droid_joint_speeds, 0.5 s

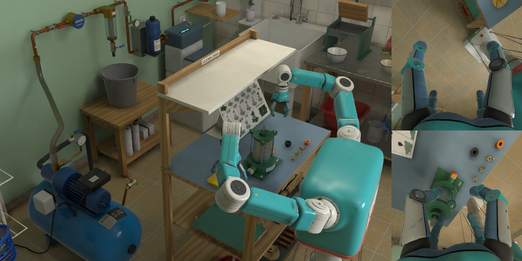R joints 88 91 -66 98 -73 102 52, 425 -445 278, 1 0 -100, -92 40 -1, 65, tips 0 -39 123, 39 0 123, 0 40 123, -40 0 123. L joints 105 59 -68 102 -66 102 -20, 416 179 312, 0 0 -100, 0 -100 0, 126, tips 0 73 123, 73 0 123, 0 -73 123, -73 0 123. Torso joints 398. Base. Camera -155 1532 1486, 39 -74 -55, -88 -47 0

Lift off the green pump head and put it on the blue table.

[0.12, -0.48, 0.03, 0.01, -0.03, 0.01, 0.50, 0.48, 0.000, 0.000, 0.000, 0.000, 0.000, 0.000, 0.000, 0.000, 0.000, 0.000, 0.000, 0.000, 0.00, 0.00, 0.00, 0.00, 0.00, 0.00, 0.00, 0.00, 0.000, 0.000, 0.000, 0.000, 0.000, 0.000, 0.000, 0.000, 0.000, 0.000, 0.000, 0.000, 0.000, 0.000, 0.000, 0.000]
